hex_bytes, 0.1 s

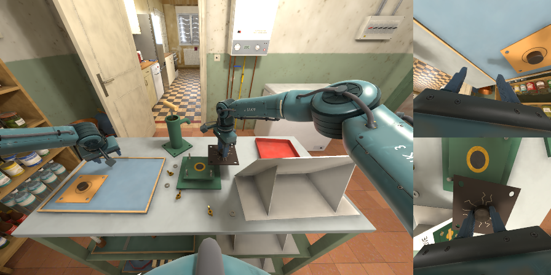R 71 416 459, 0 100 1, -40 -1 91, 33. L -423 422 432, -28 86 42, -81 3 -59, 67. Base. Camera 524, 0 59 80, 100 0 0

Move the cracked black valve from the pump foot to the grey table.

6DA7D8807800800800C827FA8DC8307B38D76BB64C800800800
